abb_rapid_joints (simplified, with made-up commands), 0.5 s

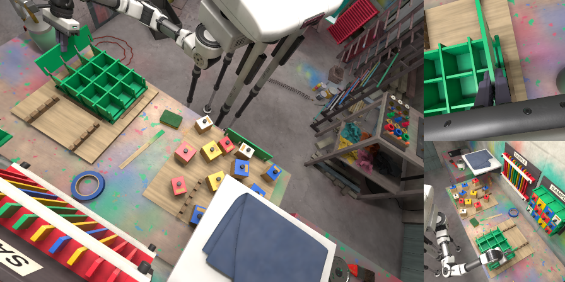R joints 80 80 -55 94 -91 96 -12, 734 -292 1063, 45 20 -87, 40 -92 -1, 5. Torso joints 615. Base. Camera 748 466 1753, -38 -16 -91, -78 59 22
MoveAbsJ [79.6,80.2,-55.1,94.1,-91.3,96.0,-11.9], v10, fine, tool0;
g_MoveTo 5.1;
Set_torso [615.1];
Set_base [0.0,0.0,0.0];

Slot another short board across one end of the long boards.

MoveAbsJ [80.1,79.2,-55.8,94.4,-92.1,95.4,-12.3], v20, fine, tool0;
g_MoveTo 0.1;
Set_base [0.1,0.0,0.0];
